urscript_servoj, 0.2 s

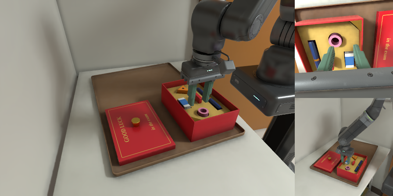R joints -28 34 103 0 43 -71, 449 133 116, 0 0 -100, 99 16 0, 38. Torso joints 434. Base. Camera 670 538 433, -14 -81 -58, -98 18 -2
servoj([-0.4877, 0.5942, 1.8043, -0.0006, 0.7449, -1.2458])
rq_move(167)
set_torso([0.434])
set_base([0.000, 0.000, 0.0000])

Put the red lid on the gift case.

servoj([-0.4278, 0.6477, 1.6779, -0.0017, 0.8187, -1.3050])
rq_move(153)
